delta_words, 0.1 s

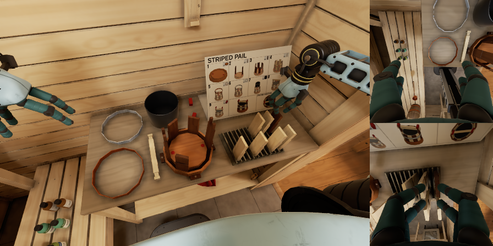R 371 464 408, -1 100 0, 99 1 16, 21, tips 19 -18 131, 19 19 131, -19 19 131, -19 -19 131. L -355 307 225, 0 100 0, 96 0 26, 112, tips 19 66 131, 19 -66 131, -19 -66 131, -19 66 131. Base. Head -15 54. Camera 1460, 0 81 58, 100 0 0

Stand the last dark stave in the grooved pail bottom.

R right 16 down 13 away 2 ccw 5t500500500i500500500m500500500r500500500 L right 0 B500500500
